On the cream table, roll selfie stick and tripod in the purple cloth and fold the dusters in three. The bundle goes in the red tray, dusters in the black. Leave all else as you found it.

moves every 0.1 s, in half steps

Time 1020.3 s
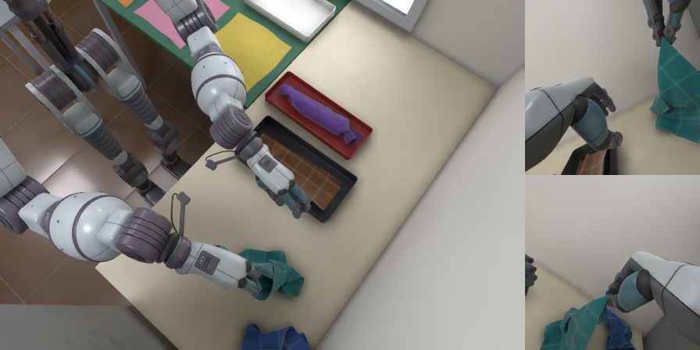C570 R489704266545588484577453456000t519549653i529562655m506561655e345719312 L513731314539583459436556553049t521477653i530407654m505407655e443725459

R512468515 L474510518496496499500e458512513
R512470515 L474510518494496500500
R512472515 L472512518494494502500
R514468514 L474508518494494502500
R514468514 L474508518494494502500
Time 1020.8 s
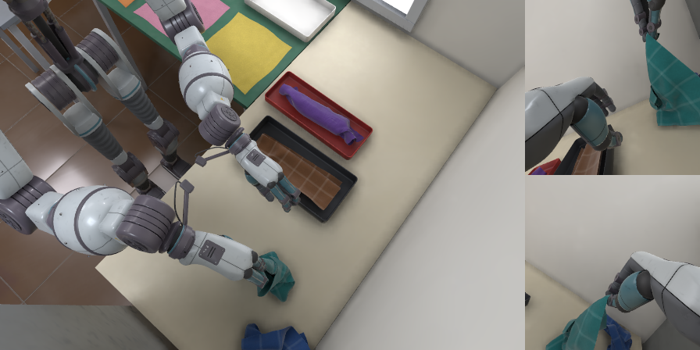C570 R493695270545588484576453456000t519549653i529562655m506561655e351718311 L506734318540581457433558547049t521477653i530407654m505407655e432728462

R512472515 L474512518494496502500
R511468513e519490489 L474510518496496499500
R508474512 L479508514496496499500
R507482508 L484508510
R504492505 L493504505
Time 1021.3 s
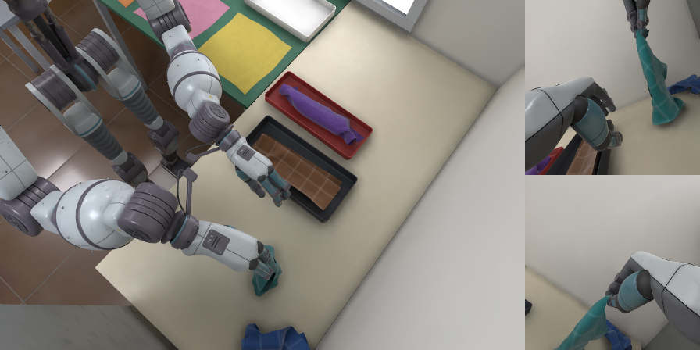C570 R495689274545588484577453456000t519549653i529562655m506561655e355716310 L500736322540579455431559543049t521477653i530407654m505407655e422729465

hold
hold
L500500500
hold
hold
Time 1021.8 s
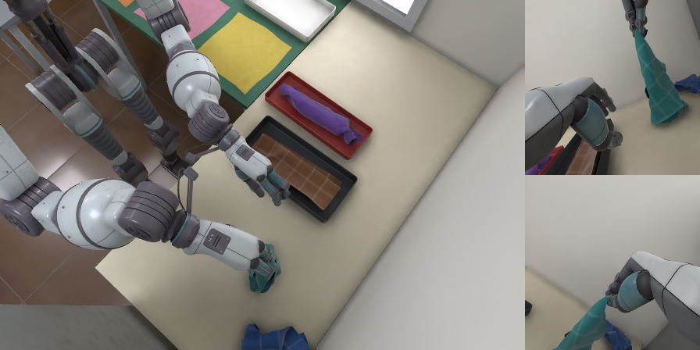C570 R495688274545588484577453456000t519549653i529562655m506561655e356716310 L500736322540580455431559543049t521477653i530407654m505407655e421729465

hold
L500498500
hold
L500498500
hold
hold
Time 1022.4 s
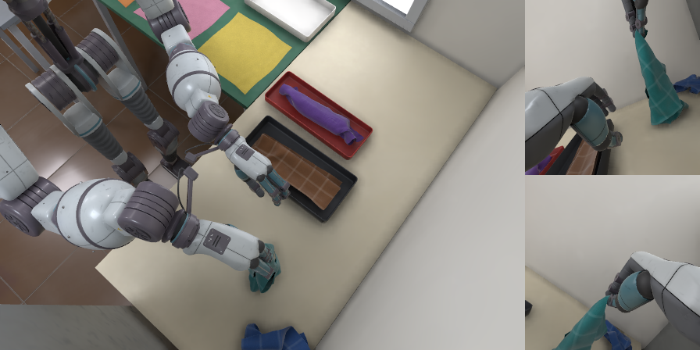C570 R495688274545588484577453456000t519549653i529562655m506561655e356716310 L500736322541580455431559543049t521477653i530407654m505407655e421729465

L504496499494500502500t500499500i500501500
L509492495487500505500m500502500
L514488493480500509500t501499500m500501500e500500500
L518486490474500511500t501494499i500504499m500503499
L522484490472500512500t500498500i500503500m500503500
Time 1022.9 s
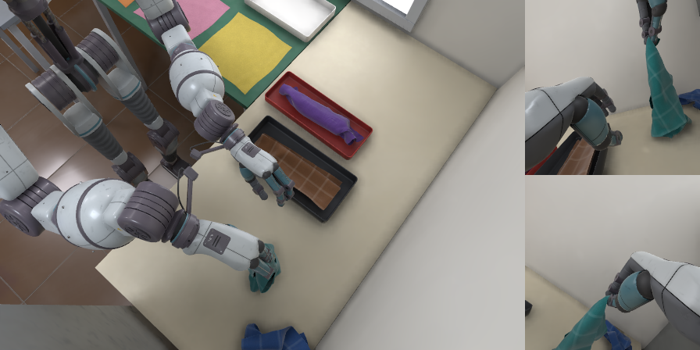C570 R495688274545588484577453456000t519549653i529562655m506561655e356716310 L503733320536574443428560534043t522473652i530410654m505410654e421730465

L521486488472500512500t500497500i500504500m500505500
L521484488472502512500t500498501i500503501m500504500
L521484486470502513500i500504500m500504500
L517488483474502516500t500497500i500503500
L513492476477502519500
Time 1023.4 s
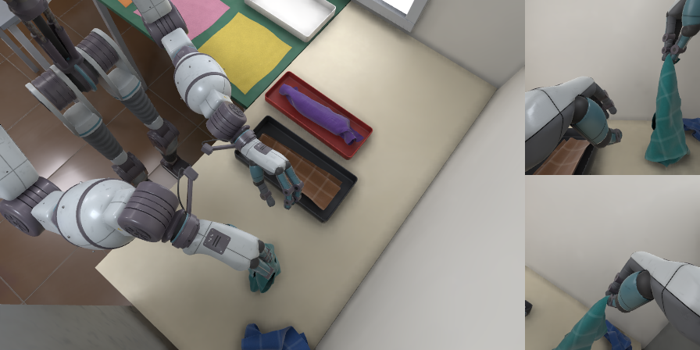C570 R495688274545588484577453456000t519549653i529562655m506561655e356716310 L507729316526563427421557521035t522470653i530415654m505415654e419730462

L508494469481502524500t500492498i500505499m500503499
L504500463482504528500t500498500i500501500m501500500e527498480
L501500460483504529500t500497500i500502500m500501500e535496479
L501502461483506529500t500503501i500498500m500499500e536496481
L501502461483506531500i500499500m500499500e532496478
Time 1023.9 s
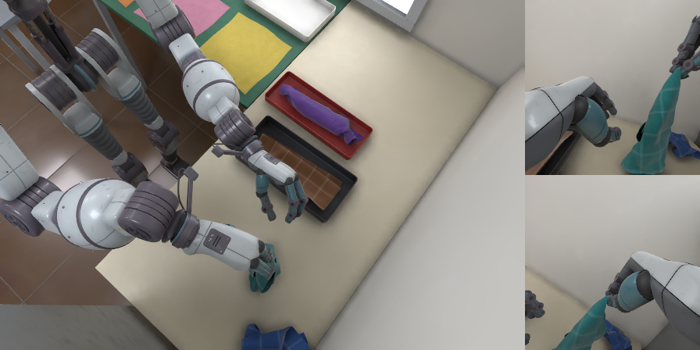C570 R495688274545588484577453456000t519549653i529562655m506561655e356716310 L507729306509555417409539516030t522467653i530417654m506416654e425730456

L501502461483506531500e532496478
L502498459483506529500e532494476
L501504461485506529500e531494479
L501502468487504524500e526494482
L501504478491502518500
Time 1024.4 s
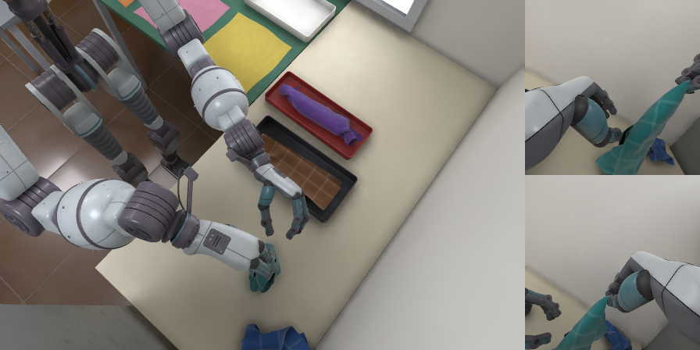C570 R495688274545588484577453456000t519549653i529562655m506561655e356716310 L507729296493543410403519517032t522468653i530416654m506416654e433729451

R500500500 L500500489
hold
hold
L500498500500500500500
hold
hold
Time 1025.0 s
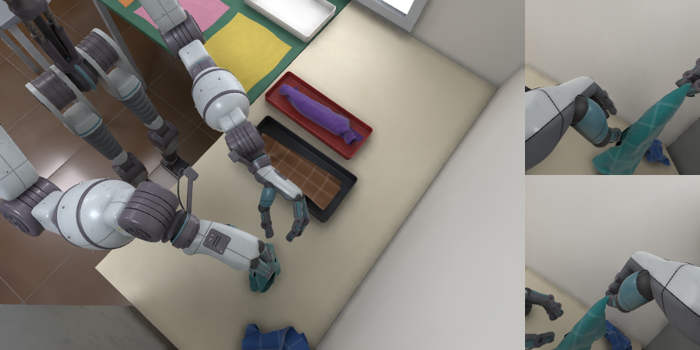C570 R495688274545588484577453456000t519549653i529562655m506561655e356716310 L507728295492542410403516517032t522468653i530416654m506416654e434728450

hold
R501490502 L499498504
R501480502499500498500 L500494506
R504464505 L501490510
R504458505497500497500 L501488515
R505450507 L502486516
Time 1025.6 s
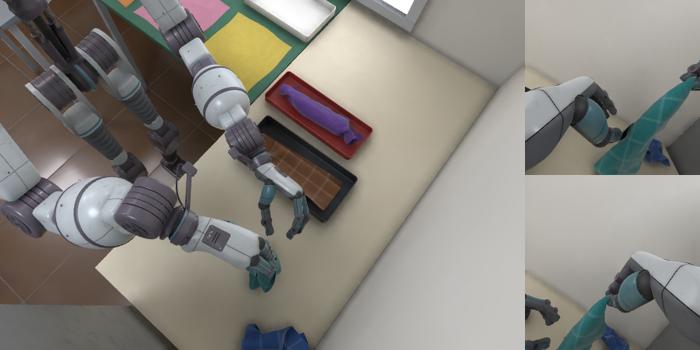C570 R496684274546587484576452456000t519549653i529562655m506561655e358715309 L507727297492542410403516517032t522468653i530416654m506416654e434728452

R505450507497500497500 L502486516
R504450505499500496500 L501486515
R504454505499500496500 L502486516
R504450505499500496500 L502484516
R504448505497500497500 L502484516
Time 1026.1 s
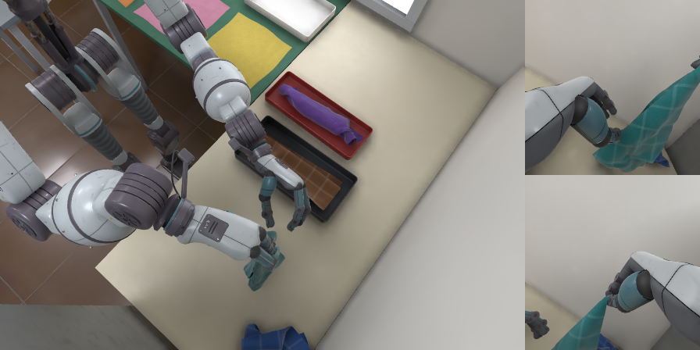C570 R497671276549585482574448457000t519549653i529562655m506561655e364712306 L508723301492542410403516516032t522468653i530416654m506416654e435728456

R504452505497500497500 L501486515
R504452505499500496500 L501486515
R505452507499500496500 L502486516
R505450507499500496500 L502486516
R504458505497500497500 L503488514
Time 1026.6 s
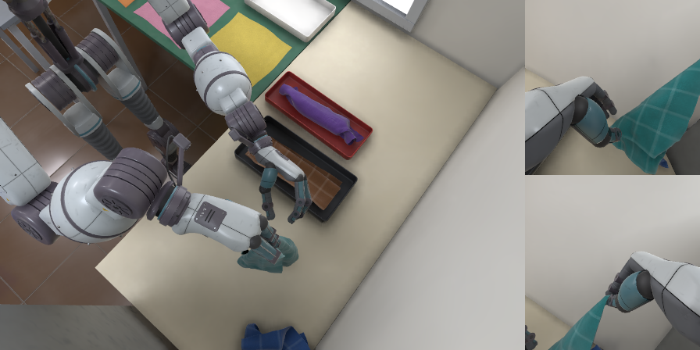C570 R498657277552583480573445458000t519548653i529562655m506561655e370709303 L508719305492542410403516516032t522468653i530416654m506416654e436727459

R503472503 L501492510
R503486501499500498500
hold
hold
hold
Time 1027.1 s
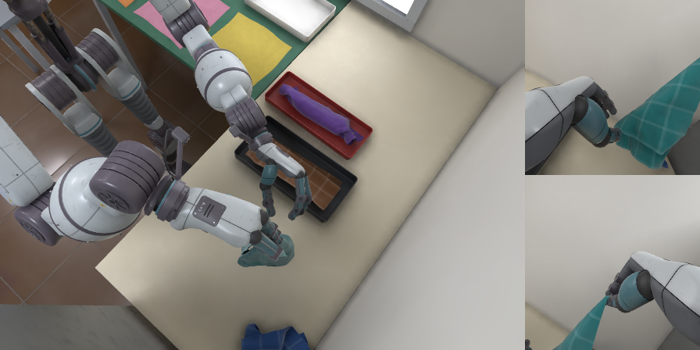C570 R499654278553582480572444459000t519548654i529562655m506561655e372708303 L508718307492542410403516517032t522468653i530416654m506416654e437727460

hold
hold
hold
hold
hold
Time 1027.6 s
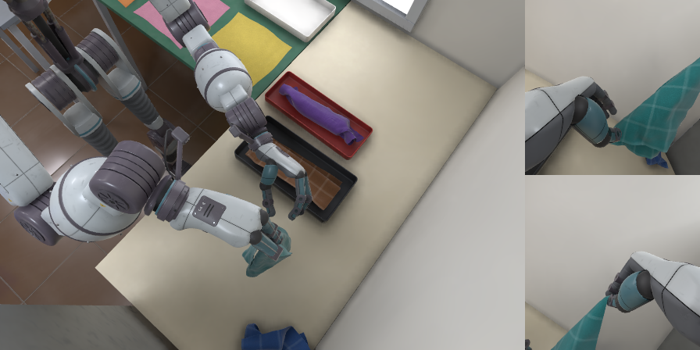C570 R499654278553582480572444459000t519548654i529562655m506561655e372708303 L508718307492542410403516517032t522468653i530416654m506416654e437727460

hold
hold
hold
hold
hold
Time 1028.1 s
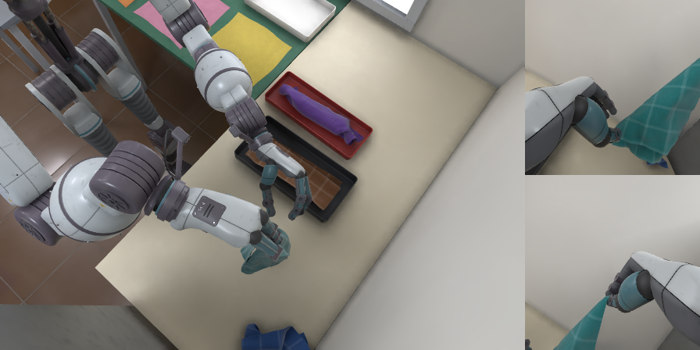C570 R499654278553582480572444459000t519548654i529562655m506561655e372708303 L508718307492542410403516517032t522468653i530416654m506416654e437727460

hold
hold
hold
hold
hold
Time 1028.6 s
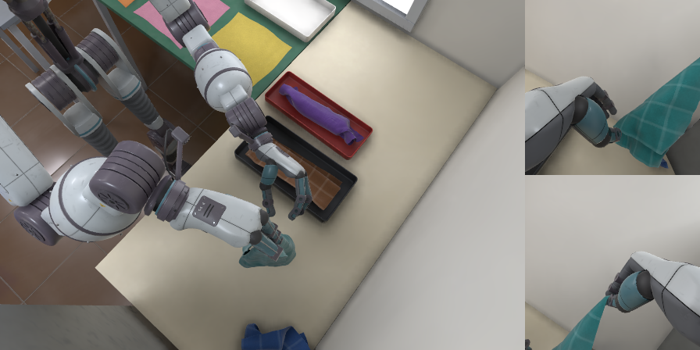C570 R499654278553582480572444459000t519548654i529562655m506561655e372708303 L508718307492542410403516517032t522468653i530416654m506416654e437727460

hold
hold
hold
hold
hold
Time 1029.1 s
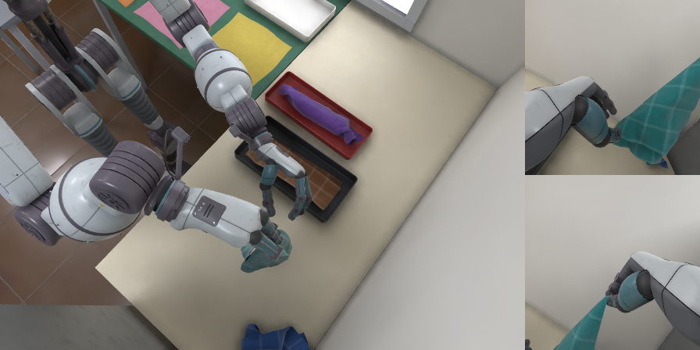C570 R499654278553582480572444459000t519548654i529562655m506561655e372708303 L508718307492542410403516517032t522468653i530416654m506416654e437727460

hold
hold
hold
hold
hold
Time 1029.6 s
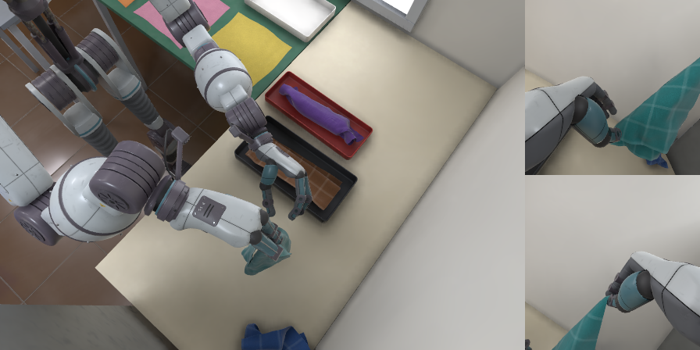C570 R499654278553582480572444459000t519548654i529562655m506561655e372708303 L508718307492542410403516517032t522468653i530416654m506416654e437727460

hold
hold
hold
hold
hold
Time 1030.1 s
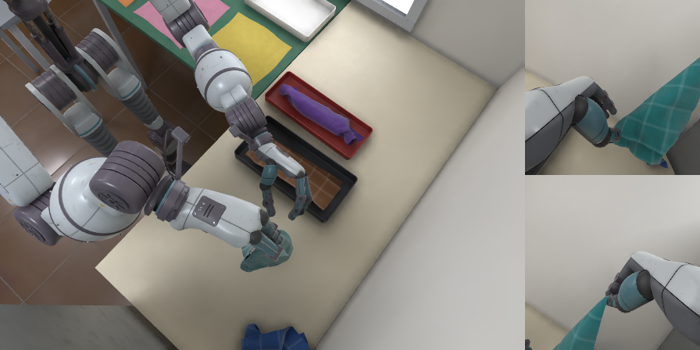C570 R499654278553582480572444459000t519548654i529562655m506561655e372708303 L508718307492542410403516517032t522468653i530416654m506416654e437727460

hold
hold
hold
hold
R501494502 L498496505498498494500i500499500
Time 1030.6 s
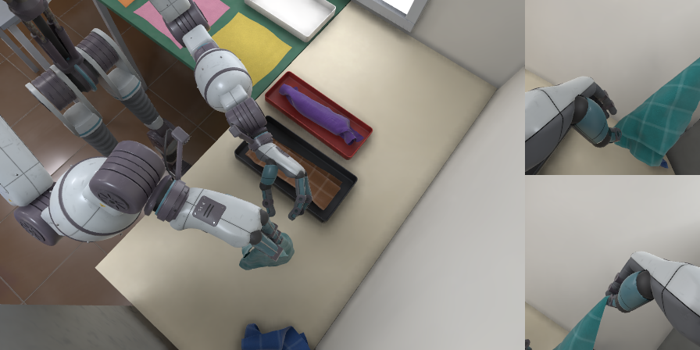C570 R499654278553582480572444459000t519548654i529562655m506561655e372708303 L508718307492542410403516517032t522468653i530416654m506416654e437727460

R504488505 L493492511497496486500t500502500i500497500m500498500
R505482509 L485486518495492479500
R508478510 L482482521492490471500t500502500m500498500
R508474510 L479484524492490467500t500502500i500498500m500498500
R508474512 L481482524492490467500t500502500m500498500
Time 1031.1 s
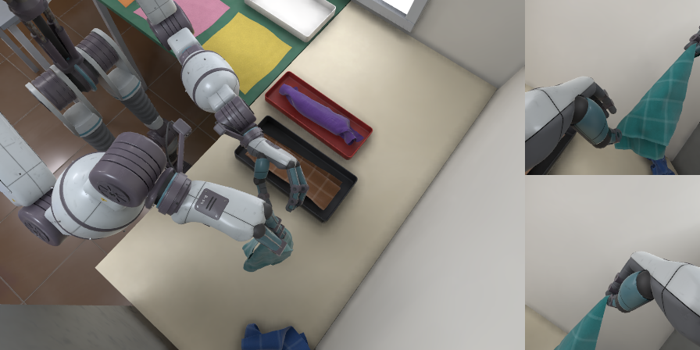C570 R500649279553582480572444459000t519548654i529562655m506561655e376706302 L505715311505538408407536510037t521471653i530413654m506413654e422730460

R510476511 L481484524492488467500t500503500i500498500m500497500
R510478511 L482486521491488469500
R506484506 L488492513493492481500m500499500e445504488
L496496506497498492500e496500506
Le523498517
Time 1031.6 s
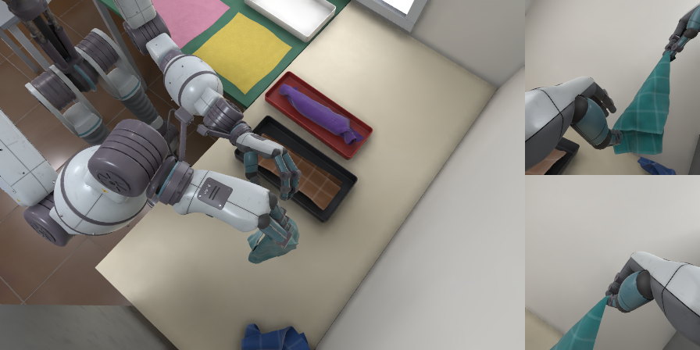C570 R502645282553582480572444459000t519548654i529562655m506561655e381703302 L502711315519532407416554501042t521473653i530411654m506410654e406732457

Le528496518
R500498500 Le531496521
Le533496522
Le536496523
Le543494525
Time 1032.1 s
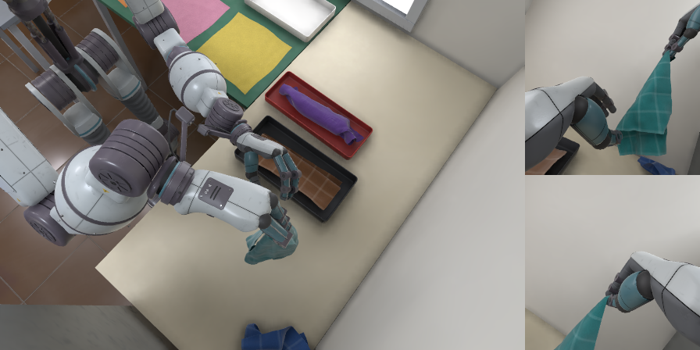C570 R502645282553582480572444459000t519548654i529562655m506561655e381703302 L502712315518532407416554502042t521473653i530411654m506410654e413731462

L501498497e547490526
Le553488530
Le557486531
L498504501e565484534
Le573478533
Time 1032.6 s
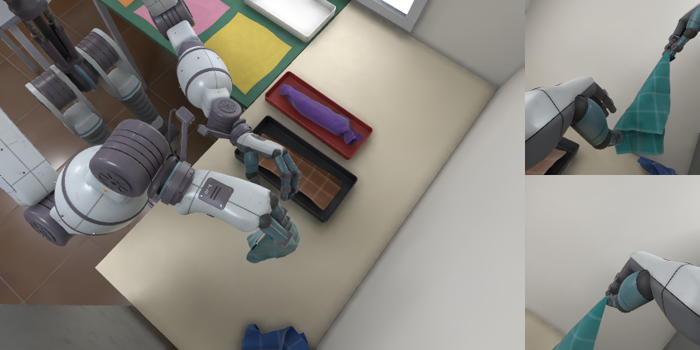C570 R502645282553583480572444459000t519548654i529562655m506561655e380703302 L502711315519531407416554501042t521473653i530411654m506410654e426728469

R501494502 L498496505498498494500t500502500i500498500m500499500e542486523
R505486507e502484482 L492488513495494480500e468506499
R508482510e507480476 L482490521494492472500t500503500i500497500m500497500e419520486
R505472509 L479484520493490468500e439512494
R506474511 L481486517494490470500t500502500i500498500m500498500e492498513
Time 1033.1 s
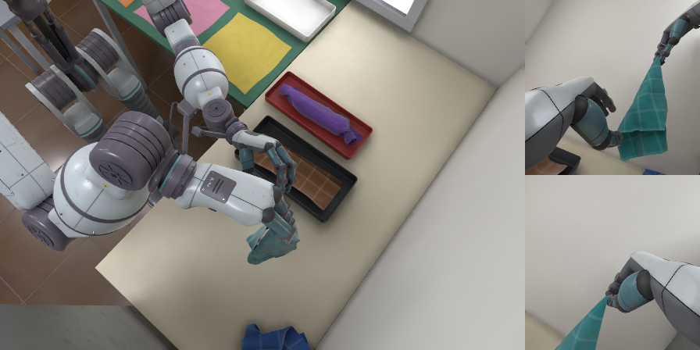C570 R503641283553582480572444459000t519548654i529562655m506561655e382700299 L500708318528524407426567495048t521476653i530408654m506408654e422728471

R510478511e514482485 L482484515496488470500m500499500
R515480512e511478477 L484480508497488467500
R510482509 L482476498499488466500
R507480508 L481474490501488468500
R505482509e511482488 L481476488502486470500
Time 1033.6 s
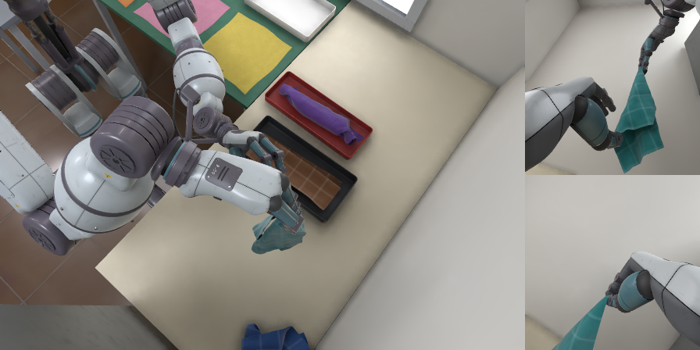C570 R505636286553582480572444459000t519548654i529562655m506561655e386696296 L496703320543513411448584487050t521477653i530407654m506407654e427727473

R508482510e506478481 L481478488502484470500
R508482510e509480484 L483478487503484467500
R507484508 L483476487503486467500
R507484508 L483478489504486469500
R510480509 L483476489504486469500
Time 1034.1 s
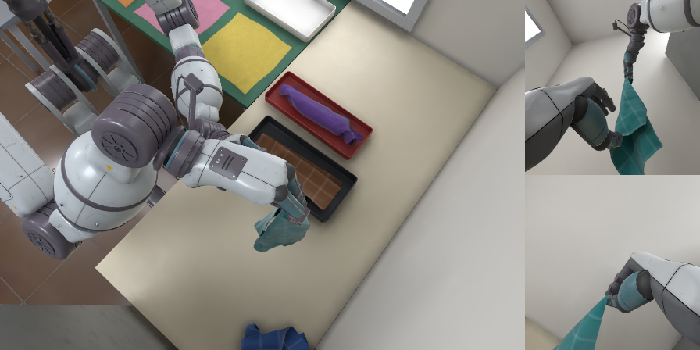C570 R507632288553583480572444459000t519548654i529562655m506561655e389692293 L492697317557501418475596485050t521477653i530407654m506407654e429728468

R508480510 L483476487504486469500
R508484510 L483476487502486470500
R508482510e511480490 L485478488502486470500e512500479
R507484508e505474479 L486480490502488470500e510500481
R506486506e499474473 L488482489504490475500e512498485
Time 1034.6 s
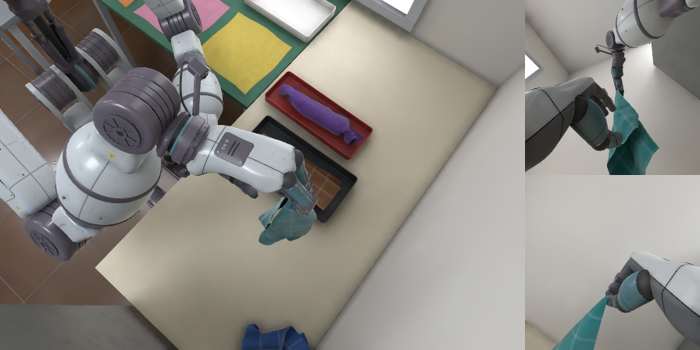C570 R509627291553582480572444459000t519548654i529562655m506561655e392687291 L489690315565487425504599486050t521477653i530407654m506407654e432728463

R504492505e496480478 L491488493502492482500e509500490
hold
hold
R500500500 L500500500
hold
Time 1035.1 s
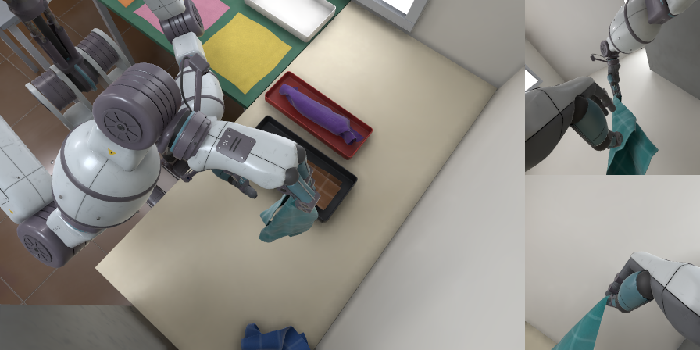C570 R510626291553582480572444459000t519548654i529562655m506561655e392685288 L487688314567482427512598487050t521477653i530407654m506407654e433728461

hold
hold
hold
R502500499
hold
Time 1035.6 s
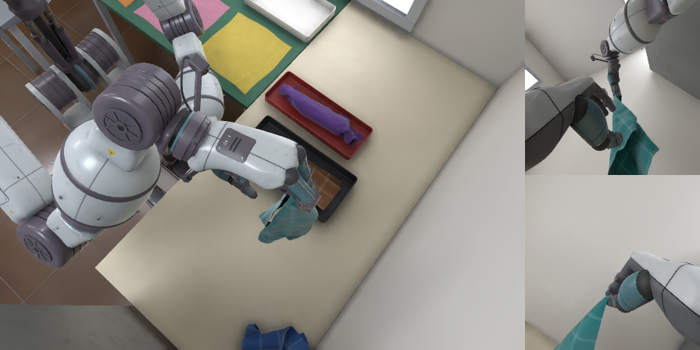C570 R510626291553582480572444459000t519548654i529562655m506561655e392685288 L487688314566482427512598487050t521477653i530407654m506407654e433728461

hold
hold
hold
hold
hold
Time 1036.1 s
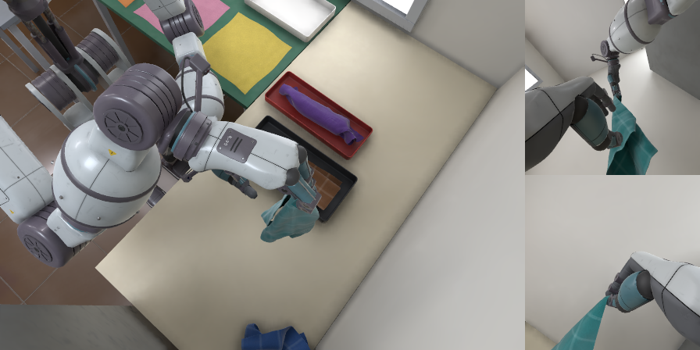C570 R510626291553582480572444459000t519548654i529562655m506561655e392685288 L487688314566482427512598487050t521477653i530407654m506407654e433728461

hold
hold
hold
hold
hold
L501502496502498495500
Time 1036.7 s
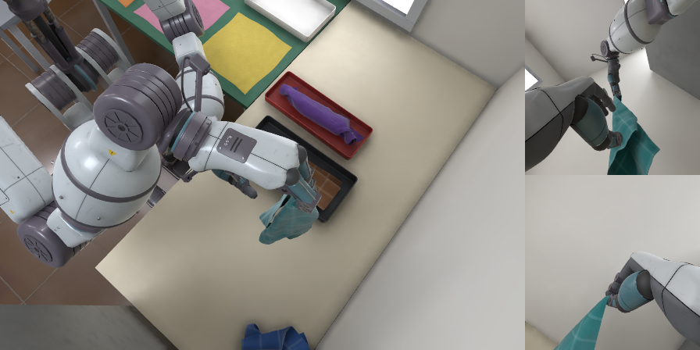C570 R510626291553582480572444459000t519548654i529562655m506561655e392685288 L487688314566482427512598487050t521477653i530407654m506407654e433728461

L504504488503496490500
L508506480505494485500
L510508473508492480500
R499500498 L509508471509492478500e541490479
L509508471509492478500e555484481
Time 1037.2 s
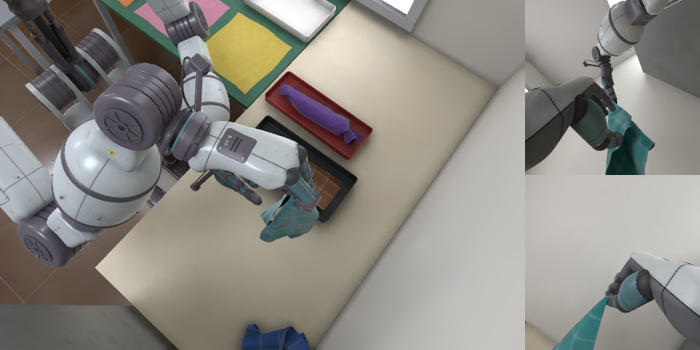C570 R510626291553582480572444459000t519548654i529562655m506561655e392685288 L489689309568476430526596493050t521477653i530407654m506407654e439727457

L510508473509492478500e550484480
L510508473507492478500e537488478
L510506475507492483500e531490479
R500500500 L509502478506494487500e532490482
L511494483e531488487
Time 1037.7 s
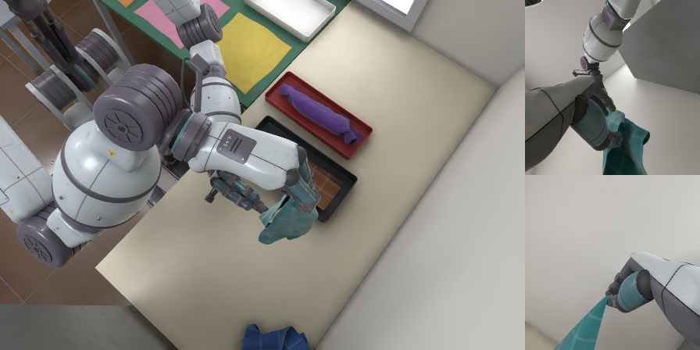C570 R510626291553582480572444459000t519548654i529562655m506561655e392685288 L492690303568469433542591501050t521477653i530407654m506407654e449723452

L512494487501500497500e526488491
L511490488e519492489
L511490488
L511492488
L511490488
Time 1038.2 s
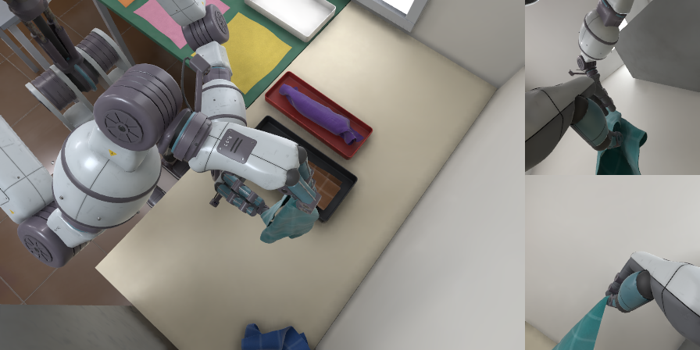C570 R510626291553582480572444459000t519548654i529562655m506561655e392685288 L494688299568469433543590501050t521477653i530407654m506407654e453722449

L509488488
L507488491
L506482494
L502480495
L501480496
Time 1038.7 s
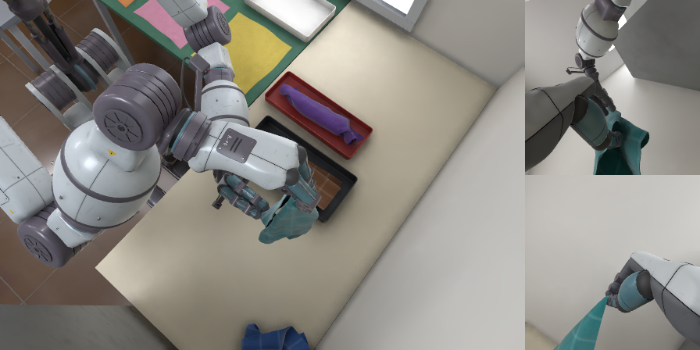C570 R510626291553582480572444459000t519548654i529562655m506561655e392685288 L496685297568469433543590501050t521477653i530407654m506407654e455721447

L501482496
L501480497
L501480497
L499482496
L497486492
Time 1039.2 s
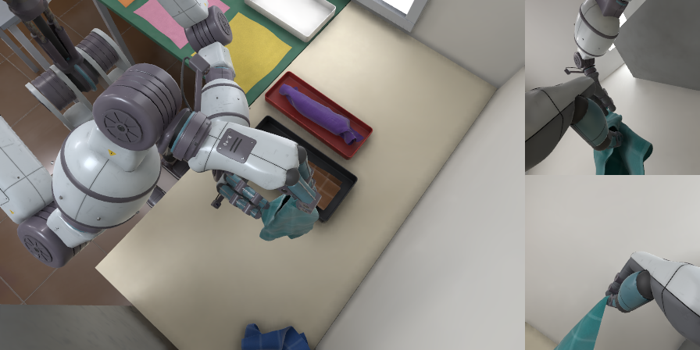C570 R510626291553582480572444459000t519548654i529562655m506561655e392685288 L496680296568469433543590501050t521477653i530407654m506407654e455720446

L493490492e490504491
L490492491
L488494491
L488494491
L490494491
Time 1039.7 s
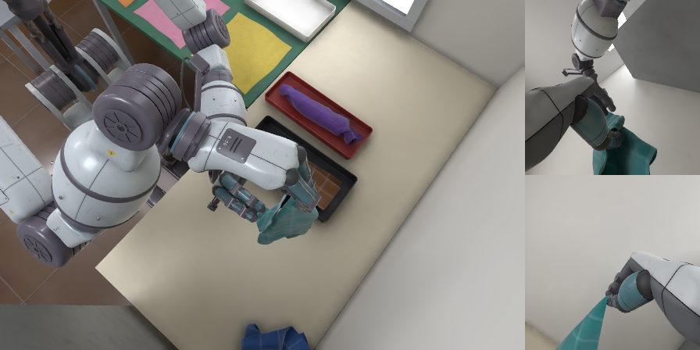C570 R510626291553582480572444459000t519548654i529562655m506561655e392685288 L494678294568469433543590501050t521477653i530407654m506407654e454721444

L490494491
L493494492
L494496494
hold
hold
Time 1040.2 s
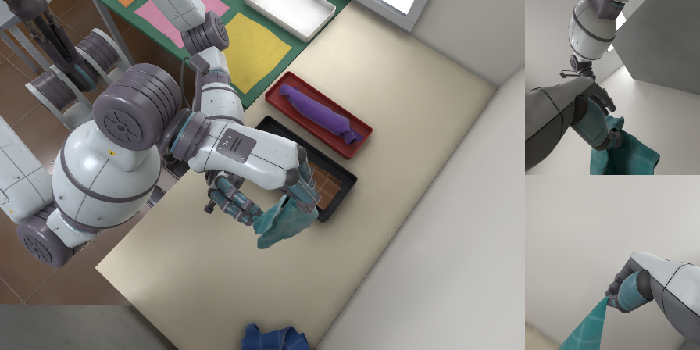C570 R510626291553582480572444459000t519548654i529562655m506561655e392685288 L492677292568469433543590501050t521477653i530407654m506407654e453721443

hold
hold
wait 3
L501500502
L502502506
L503504508
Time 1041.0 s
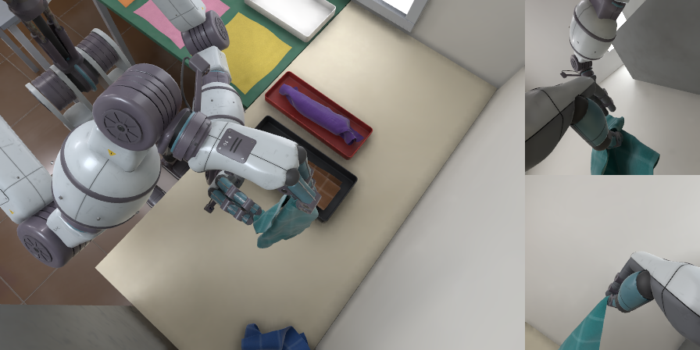C570 R510626291553582480572444459000t519548654i529562655m506561655e392685288 L493677293568469433543590501050t521477653i530407654m506407654e453721443

L501506510
L501506510
L504506511
L506502511
L506500511
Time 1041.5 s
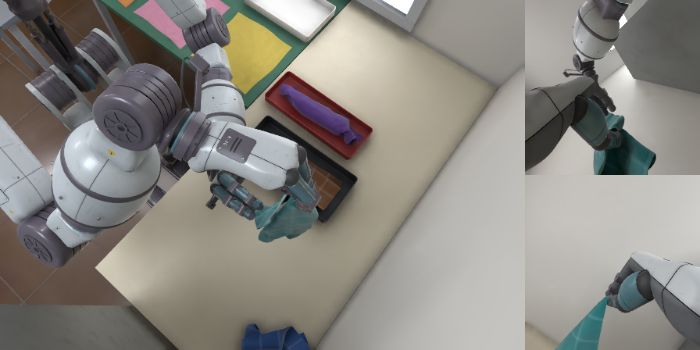C570 R510626291553582480572444459000t519548654i529562655m506561655e392685288 L493678295568469433543590501050t521477653i530407654m506407654e454721446

L505496509
L507492508
L506488506
L505488502
L501488497
